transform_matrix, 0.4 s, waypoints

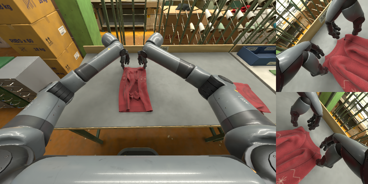R 703 -37 51, -6 -3 -100, 91 40 -7, 42, tips 17 18 124, 26 76 125, 6 77 125, -15 78 121. L 711 98 49, -7 2 -100, -93 35 7, 43, tips 17 -17 123, 26 -77 125, 6 -77 125, -15 -77 121. Base. Head 0 53. Camera 124 0 482, 60 0 -80, 0 -100 0
right matrix: -0.403 0.913 -0.060 0.703 0.915 0.402 -0.029 -0.037 -0.002 -0.066 -0.998 0.051; gripper: 0.042; thumb: 0.017 0.018 0.124; index: 0.026 0.076 0.125; middle: 0.006 0.077 0.125; ring: -0.015 0.078 0.121
left matrix: -0.350 -0.934 -0.070 0.711 -0.937 0.350 0.017 0.098 0.008 0.071 -0.997 0.049; gripper: 0.043; thumb: 0.017 -0.017 0.123; index: 0.026 -0.077 0.125; middle: 0.006 -0.077 0.125; ring: -0.015 -0.077 0.121
base: 0.000 0.000 0.000
head: -0.001 0.925

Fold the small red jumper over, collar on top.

right matrix: -0.411 0.906 -0.101 0.701 0.912 0.408 -0.047 -0.037 -0.002 -0.112 -0.994 0.041; gripper: 0.040; thumb: 0.017 0.019 0.124; index: 0.026 0.075 0.125; middle: 0.006 0.075 0.125; ring: -0.015 0.075 0.121
left matrix: -0.367 -0.924 -0.112 0.711 -0.930 0.365 0.035 0.096 0.009 0.117 -0.993 0.039; gripper: 0.037; thumb: 0.017 -0.018 0.124; index: 0.026 -0.075 0.125; middle: 0.006 -0.076 0.125; ring: -0.015 -0.076 0.121
